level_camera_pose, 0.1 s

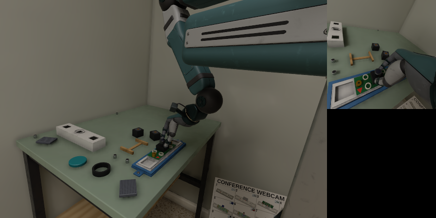R 23 275 561, -39 92 -7, -21 -2 98, 14, tips 9 25 124, 16 64 125, 7 44 72. Base. Camera 1133, 2 26 96, 100 -8 0
R506569390461592493479498598014t500500500i500500500m500500500 B500500500

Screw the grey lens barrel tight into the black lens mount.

R505569391491599495444499583017t504499500i500503500
